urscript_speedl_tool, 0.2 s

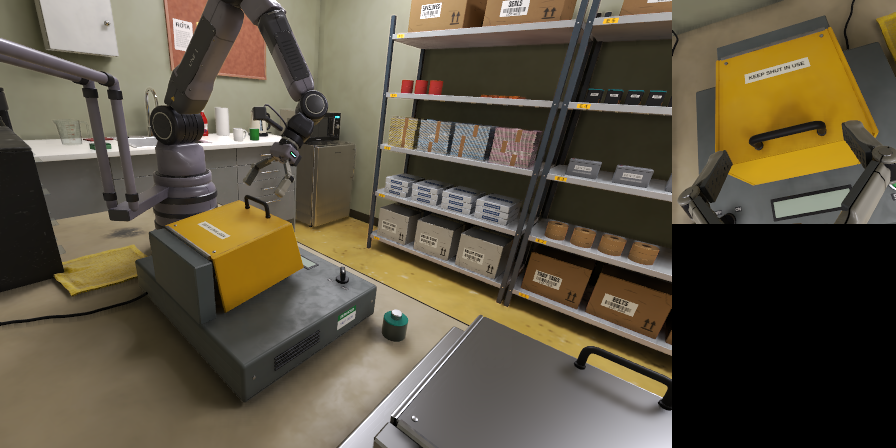R -136 180 627, -44 76 -47, -74 0 68, 92. Camera 436, 2 36 93, 100 -6 0

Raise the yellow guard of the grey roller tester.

speedl(in_tool([-0.001, 0.003, 0.012, 0.00, 0.00, 0.00]), a=5)
rq_move(0)
